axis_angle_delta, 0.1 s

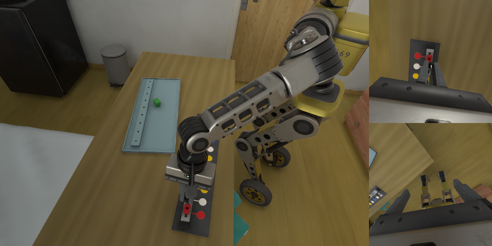R 341 -16 300, 0 0 -100, 0 -100 0, 110. L 108 772 86, -7 20 -98, 94 34 0, 12. Base. Camera -30 984 641, 39 -56 -73, -81 -59 1

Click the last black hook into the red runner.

right position: 0.0 0.0 0.0
left position: -0.3 0.1 -1.0; rotation: -0.36 0.68 -0.64 0.4; gripper: 0.0
base: 0.0 0.0 0.0
